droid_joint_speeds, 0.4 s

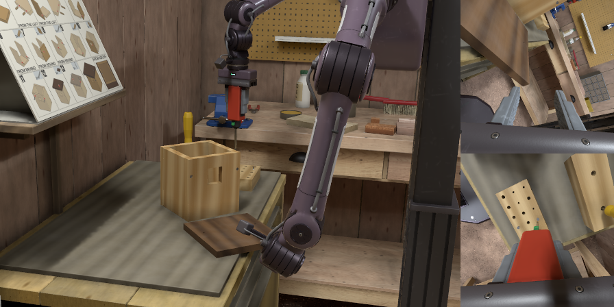R joints 103 49 -122 104 -66 3 -110, 461 -245 237, 0 0 -100, 96 -29 0, 42. L joints 8 66 -87 69 18 72 89, 216 293 67, 16 -96 -22, -47 -27 84, 46. Torso joints 919. Base. Camera 18 1569 595, 24 -94 -26, -97 -25 2

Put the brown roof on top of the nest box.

[0.00, 0.00, 0.00, -0.01, 0.00, 0.00, 0.00, 0.71, -0.87, -0.56, 1.20, -0.46, 0.05, 0.25, 0.73, 0.58, 0.000, 0.000, 0.000, 0.000]
